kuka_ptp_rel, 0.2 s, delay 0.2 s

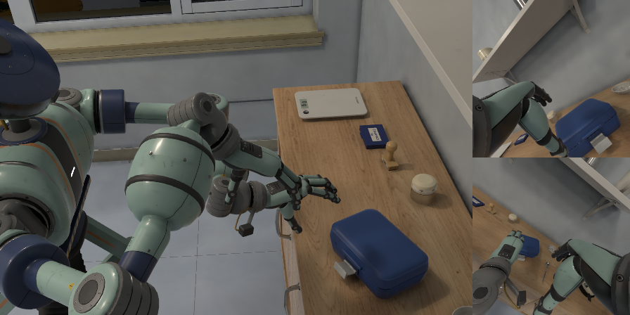R joints 112 44 -76 113 -99 97 -114, 507 -159 332, 0 0 -100, 100 0 0, 96, tips 15 -12 123, 21 106 124, 4 106 125, -13 107 122. L joints 84 7 -89 97 10 -106 94, 626 -32 170, 57 16 -81, -77 -24 -59, 90, tips 15 6 124, 21 -99 126, 4 -99 125, -13 -99 122. Torso joints 314. Camera 490 -932 994, -2 81 -59, 100 -2 -6

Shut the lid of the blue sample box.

L: PTP_REL {A1 0.08, A2 1.06, A3 0.15, A4 2.37, A5 -0.12, A6 -0.48, A7 -0.23}
L: GRIP(89.3)
